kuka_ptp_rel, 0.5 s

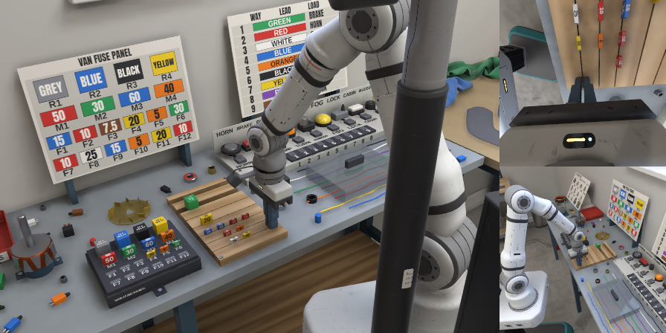R joints -35 16 129 0 35 105, 378 220 35, -1 0 -100, 94 34 -1, 5. Torso joints 447. Camera -521 417 725, 85 -14 -50, -20 -98 -5

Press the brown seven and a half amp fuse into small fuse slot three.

PTP_REL {A1 -0.99, A2 -2.63, A3 -1.65, A4 -0.01, A5 4.29, A6 1.00}
GRIP(0.2)
